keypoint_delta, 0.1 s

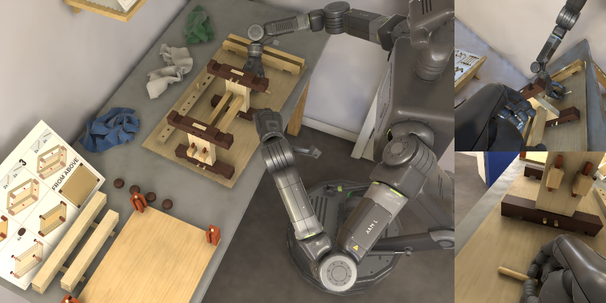R 94 1218 1107, 34 91 -25, -59 0 -80, 0, tips 18 36 106, 19 54 108, 6 45 65, -10 42 58, -22 41 53. L 91 962 713, -14 90 42, -5 42 -91, 41, tips 15 -19 125, 21 -74 126, 5 -75 126, -13 -75 121, -27 -77 110. Base. Camera 1223, -3 83 55, 100 3 0

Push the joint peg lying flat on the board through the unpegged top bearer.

R500500500500499500500499500t500503499i501496498m500500500r500500500l500500500 L500500500500498504500502496t500500500i500499500m500500500l500501500 B500500500
